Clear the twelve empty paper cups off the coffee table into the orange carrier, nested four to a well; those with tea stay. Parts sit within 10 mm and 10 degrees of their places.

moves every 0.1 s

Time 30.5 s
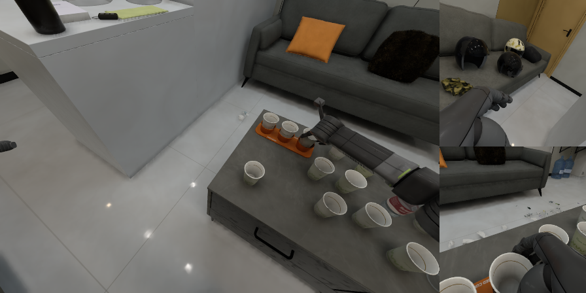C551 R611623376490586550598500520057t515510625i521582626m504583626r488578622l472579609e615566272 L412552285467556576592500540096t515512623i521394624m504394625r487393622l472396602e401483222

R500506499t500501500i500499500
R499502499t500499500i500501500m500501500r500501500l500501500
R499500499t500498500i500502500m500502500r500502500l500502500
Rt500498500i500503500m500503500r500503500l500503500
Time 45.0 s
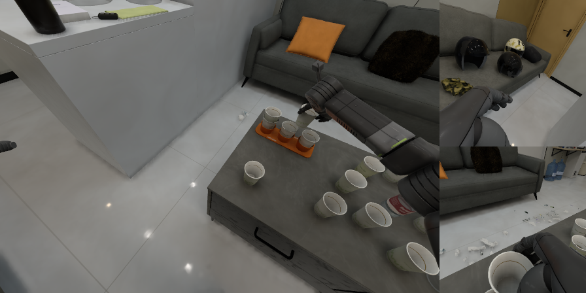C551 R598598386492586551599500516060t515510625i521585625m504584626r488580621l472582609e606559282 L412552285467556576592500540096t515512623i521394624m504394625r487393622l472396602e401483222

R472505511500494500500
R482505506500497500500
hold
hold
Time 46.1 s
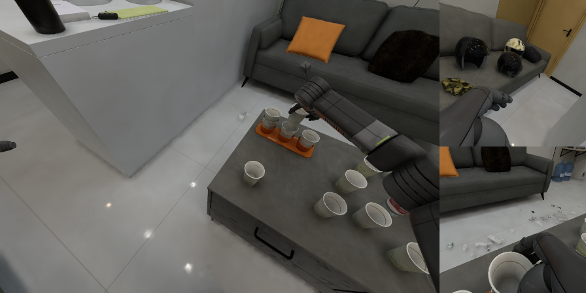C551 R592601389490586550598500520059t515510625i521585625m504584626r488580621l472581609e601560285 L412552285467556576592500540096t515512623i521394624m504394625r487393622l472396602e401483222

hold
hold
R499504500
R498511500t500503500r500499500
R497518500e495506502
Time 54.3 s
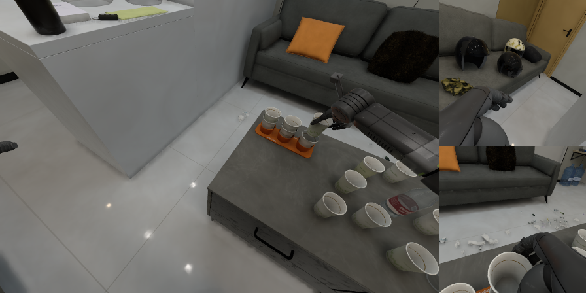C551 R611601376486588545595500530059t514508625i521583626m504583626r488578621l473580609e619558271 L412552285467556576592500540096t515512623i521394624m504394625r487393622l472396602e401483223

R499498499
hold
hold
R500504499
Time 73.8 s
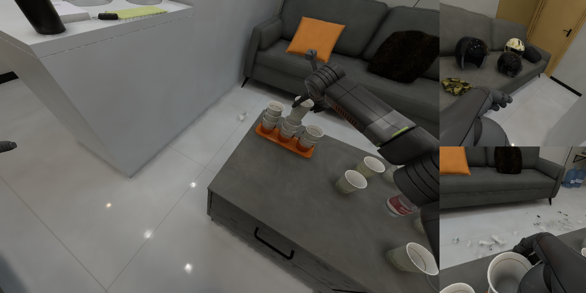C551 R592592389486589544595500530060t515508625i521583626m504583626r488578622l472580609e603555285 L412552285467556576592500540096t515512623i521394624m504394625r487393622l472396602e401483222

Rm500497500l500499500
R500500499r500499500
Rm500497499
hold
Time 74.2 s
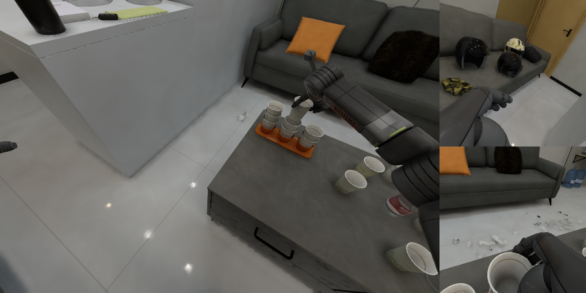C551 R591592389486589544595500530059t515509625i521583626m504582626r488577622l472579609e602556285 L412552285467556576592500540096t515512623i521394624m504394625r487393622l472396602e401483222

hold
hold
R500498498
hold
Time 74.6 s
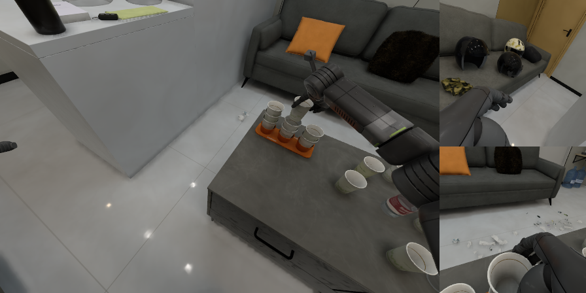C551 R591592389486589544595500530059t515509625i521583626m504582625r488577622l472579609e602556285 L412552285467556576592500540096t515512623i521394624m504394625r487393622l472396602e401483222

hold
hold
R500504500
R501511500500500501500
R500518500
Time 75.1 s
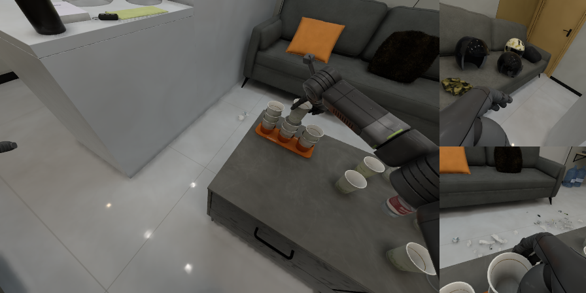C551 R592596389486589544595500530059t515509625i521583626m504582625r488577622l472579609e602557285 L412552285467556576592500540096t515512623i521394624m504394625r487393622l472396602e401483222

R500521500
R499522499
R500520499
R500516499
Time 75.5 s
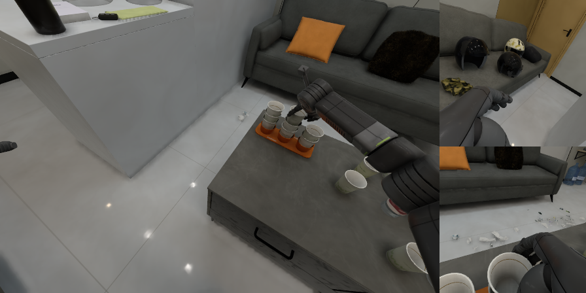C551 R592605389485589544595501530058t515509625i521583626m504582625r488577622l472579609e601561285 L412552285467556576592500540096t515512623i521394624m504394625r487393622l472396602e401483222

R500512499i500499500m500499500
R499507499t500501500i500499500
R500503499t500499500i500501500m500501500r500501500l500501500
R500500499t500498500i500502500r500502500l500502500
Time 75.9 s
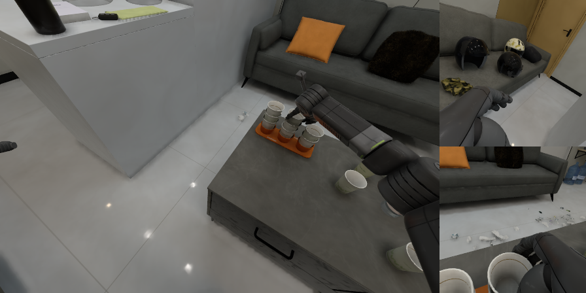C551 R592608389485588544595500530059t515508625i521583626m504583625r488578622l472580609e601563285 L412552285467556576592500540096t515512623i521394624m504394625r487393622l472396602e401483222

Rt500498500i500503500m500502500r500503500l500503500
Rt500497500i500503500m500503500r500503500l500503500
Rt500494500i500506500m500507500r500507500l500507500
Rt500494500i500508500m500509500r500514500l501509499
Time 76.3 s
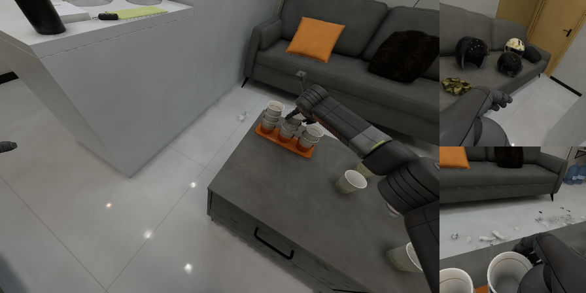C551 R592608389485588544595500530067t515505625i521587626m504586625r488582622l472585609e601563285 L412552285467556576592500540096t515512623i521394624m504394625r487393622l472396602e401483222

Rl501508499
R500497499
R500490499l500503499
R500482498l499502499
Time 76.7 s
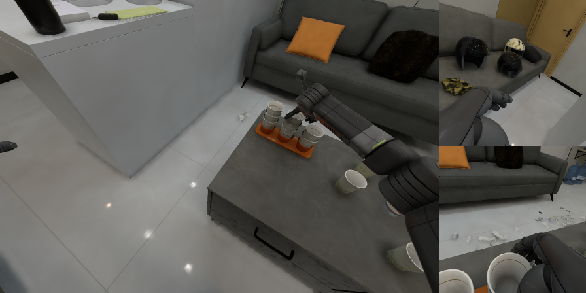C551 R592607389485588544595500530077t515500625i521593626m504593625r488594622l473593608e601562285 L412552285467556576592500540096t515512623i521394624m504394625r487393622l472396602e401483222

R504478488501501500500e512491495
R510481476500503500500t500497500i500504500m500504500r500503500l499504498e523492487
R518488462500505500500t500496500r500504500l500503499e532495478
R522495452499507500500e536498470
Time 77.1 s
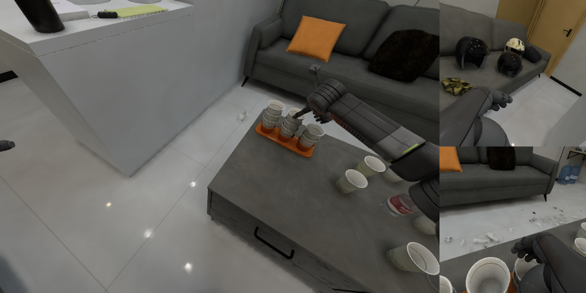C551 R596599381487588545596500526083t515498625i521596626m504596625r488596622l472597606e610559279 L412551285467556576592500540096t515512623i521394624m504394625r487393622l472396602e401483222

R524500447499508500500l500501500e535499466
R524503447499509500500e532498466
R524504447499510500500
R525505446499510500500
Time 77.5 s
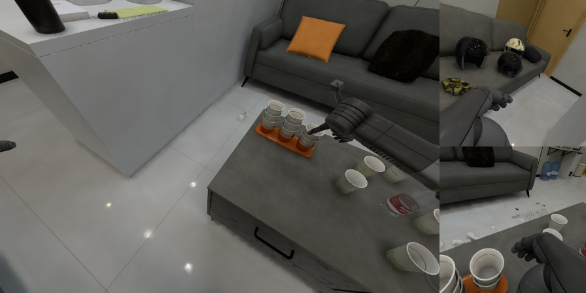C551 R607601357494589546599500512085t515496625i521597626m504597625r488597622l472598606e624558265 L412552285467556576592500540096t515512623i521394624m504394625r487393622l472396602e401483222

R525504447499511500500
R524504447499512501500
R524505447499512501500
R524505446499512500500
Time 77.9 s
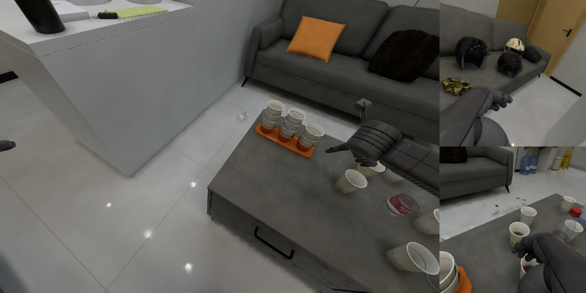C551 R618603336501589546600501496085t515496625i521597626m504597625r488597622l472598606e633555250 L412551285467556576592500540096t515512623i521394624m504394625r487393622l472396602e401483222

R524505447498513500500
R524505446498513500500
R524506447499512500500
R524506447499512500500
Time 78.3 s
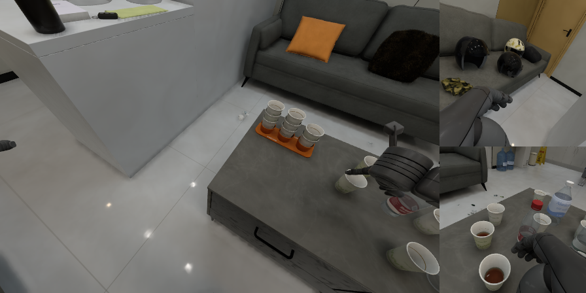C551 R628606314509589544598501479085t515496625i521597626m504597625r488597622l472598606e639549235 L412552285467556576592500540096t515512623i521394624m504394625r487393622l472396602e401483222

R524506448499512500500
R524506448499512500500e504481465
R524507448499511500500e502481464
R524507448499511500500e500480464
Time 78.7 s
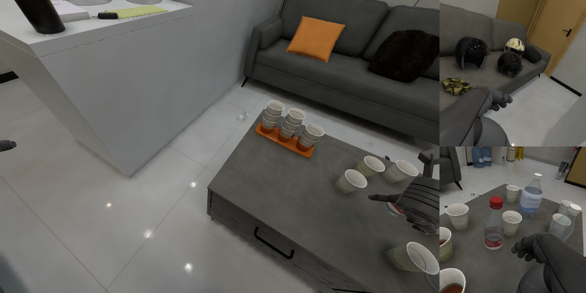C551 R638609293516590541593500463085t515496625i521597626m504597625r488597622l472598606e641540220 L412552285467556576592500540096t515512623i521394624m504394625r487393622l472396602e401483223

R524507448499510500500e497478466
R523508448499509500500e495478466
R522507452499507500500e493480470
R519507458499506500500e493483474
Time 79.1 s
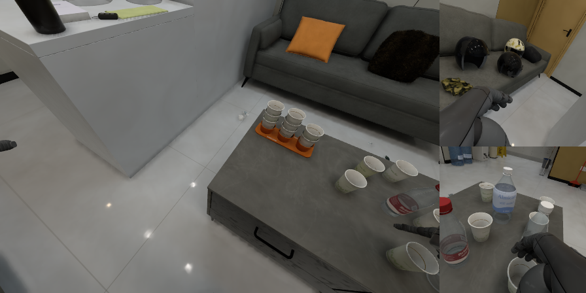C551 R648613273521590538588500452085t515496625i521597626m504597625r488597622l472598606e639531206 L412552285467556576592500540096t515512623i521394624m504394625r487393622l472396602e401483223

R515508468499504500500
R511508476500503500500
R506504487
hold
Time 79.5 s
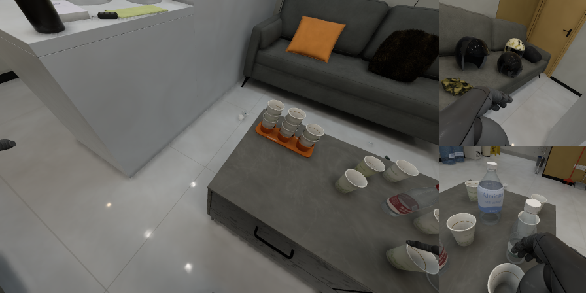C551 R652616265522590537586500449085t515496625i521597626m504597625r488597622l472598606e637527200 L412551285467556576592500540096t515512623i521394624m504394625r487393622l472396602e401483223

hold
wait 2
R500505499499500500500
R500513499
R499519500e505514509
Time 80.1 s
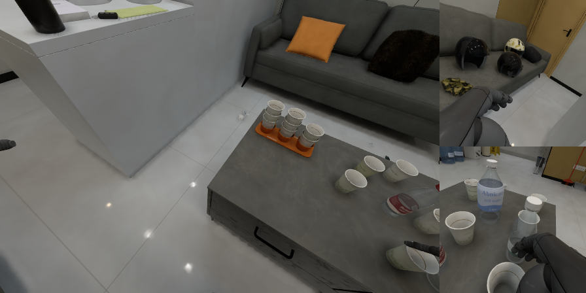C551 R652617265522591536586500449085t515496625i521597626m504597625r488597622l472598606e638528202 L412551285467556576592500540096t515512623i521394624m504394625r487393622l472396602e401483223

R499521500t500502500i500499500m500497500r500498500l500498501e506521503
R500519500t500507500i500493500m500492500r500492500l501493503e505521501
R500515499500500500500t500511500i500490500m500488500r500489500l501489503e503517501
R499508499t500510500i500490500m500489500r500489500l500490502e501510501
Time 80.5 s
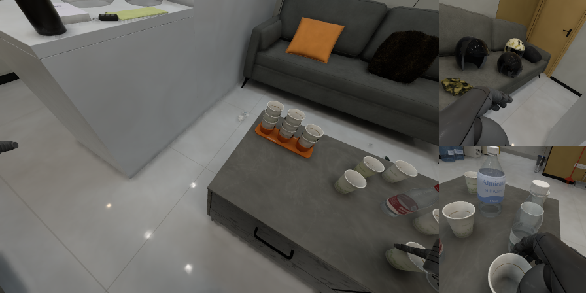C551 R652627265522591536586500449071t515503625i521590626m504589625r488590622l473590609e639536204 L412552286467556576592500540096t515512623i521394624m504394625r487393622l472396602e401483223

Rt500508500i500492500m500495500r500496500l500496500
Rt500503500i500497500m500497500r500496500l500499500
Rt500498500i500502500m499500500l500499500
Rt500501500i500501500m500499500r500495500l500496500
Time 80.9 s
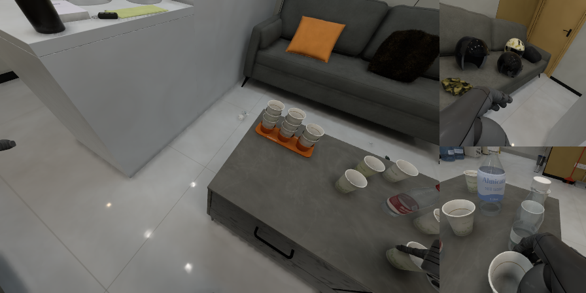C551 R652627265522591536586500449062t515508625i521585626m504584625r488583622l473585609e639536203 L412551285467556576592500540096t515512623i521394624m504394625r487393622l472396602e401483222

hold
Rr500501500l500501500
R499494500i500499500r500499500l500499500
R499486500l500499500
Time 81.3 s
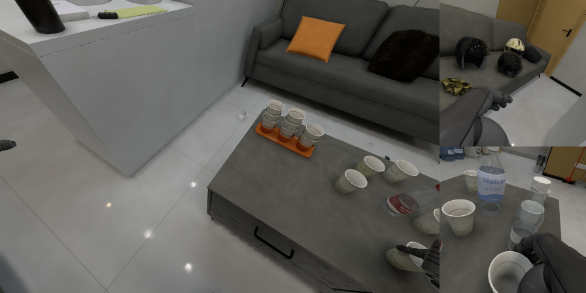C551 R652627265522591536586500449062t515508625i521586626m504584625r488582622l472583609e639536203 L412551285467556576592500540096t515512623i521394624m504394625r487393622l472396602e401483223

R497478506500499500500m500498500
R494472515
R490468526500497500500t500502500
R486469537500496500500
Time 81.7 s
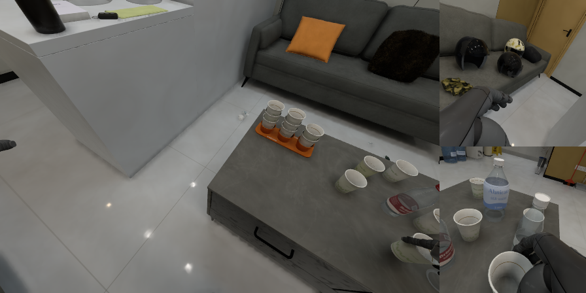C551 R651619269521591536587500450061t515508625i521585626m504583625r488580622l473582609e639535202 L412551285467556576592500540096t515512623i521394624m504394625r487393622l472396602e401483223

R483472545500494500500
R482475548500493500500i500499500r500499500l500499500
R482478548501492500500
R482480549501492500500
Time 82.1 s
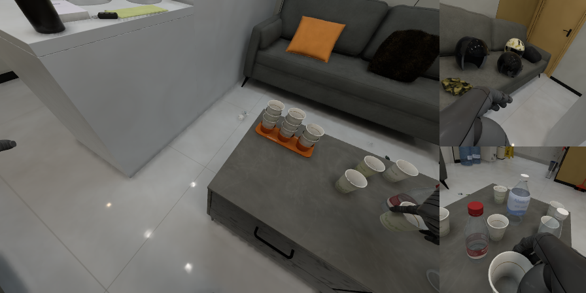C551 R643607290517591538591500460061t515508625i521585626m504583625r488579622l472581609e641540214 L412551285467556576592500540096t515512623i521394624m504394625r487393622l472396602e401483222

R482483549501491500500
R481484550501490500500t500502500
R481485550500490499500
R482485550500490499500m500498500
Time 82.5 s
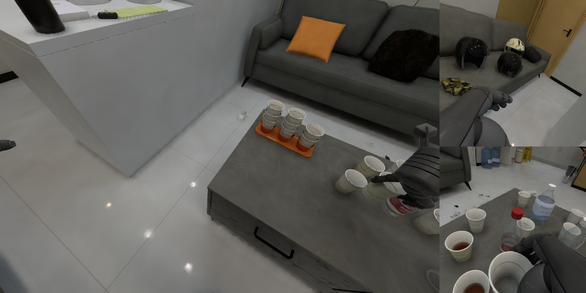C551 R635601310512591540596500472060t515509625i521585626m504583625r488579622l472581609e640545229 L412551285467556576592500540096t515512623i521394624m504394625r487393622l472396602e401483222

R481486551501490500500
R481487551501489500500e489507540
R481488551501489500500t500502500e487504539
R481488551501490500500
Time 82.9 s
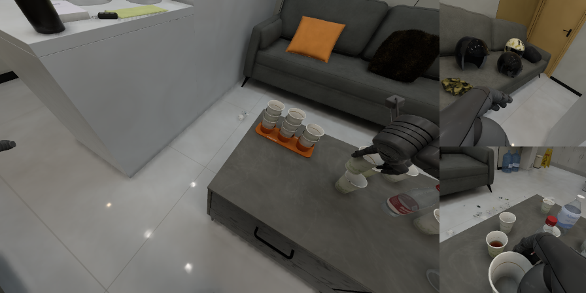C551 R627596332506591541599500487060t515509625i521584626m504583626r488579622l472581609e636549245 L412552285467556576592500540096t515512623i521394624m504394625r487393622l472396602e401483222

R481491550500491500500i500499500r500499500
R481491551501491500500l500499500
R481491551501491500500
R481491551501491500500e474500539
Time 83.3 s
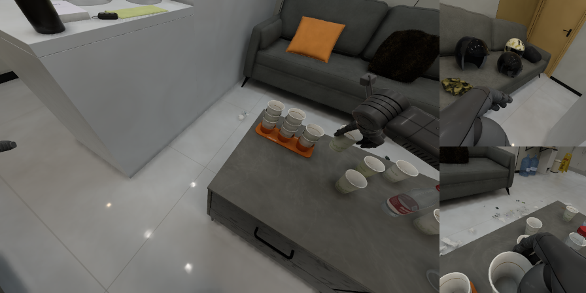C551 R620593353500591542600501499059t515509625i521584626m504583626r488578622l472580609e628551261 L412552285467556576592500540096t515512623i521394624m504394625r487393622l472396602e401483222

R481492549501493499500
R484493543501494499500
R486497535501496500500t500502500
R490499526501497500500
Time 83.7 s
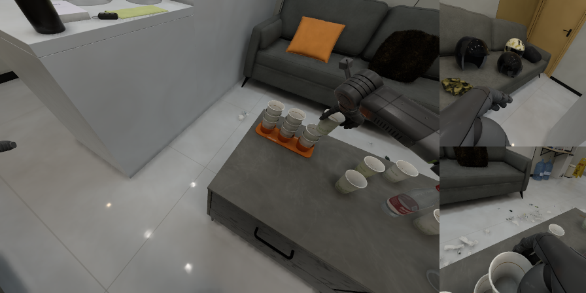C551 R613591369497591541600500508059t515509625i521584626m504583626r488578622l472580609e617551274 L412552285467556576592500540096t515512623i521394624m504394625r487393622l472396602e401483222

R493500517m500498500
hold
R499499501i500499500
Rt500503500
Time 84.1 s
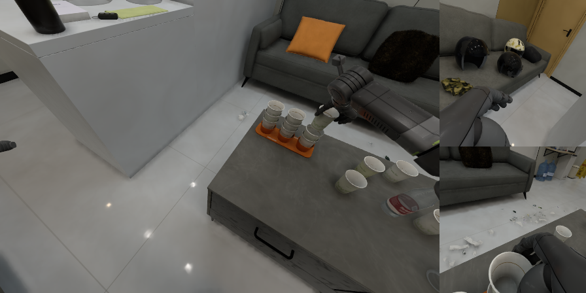C551 R611592376496591542600500510059t515509625i521584626m504582626r488578622l472580609e613552277 L412552285467556576592500540096t515512623i521394624m504394625r487393622l472396602e401483222

hold
R500500499r499499500
R500505499
R500511499
R500517499
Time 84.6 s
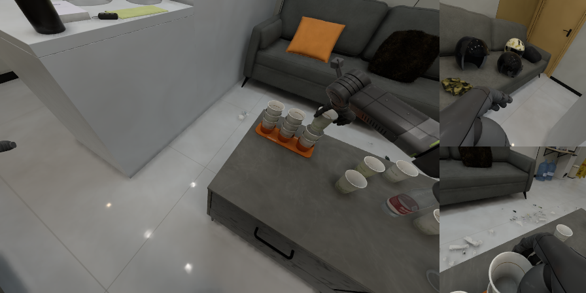C551 R611594376496591542600500510058t515510625i521584626m504582626r487578622l472580609e613553277 L412552285467556576592500540096t515512623i521394624m504394625r487393622l472396602e401483222

R500521499e497506502
R500522499i500498499m500497499l500499500
R499520499
R499517499
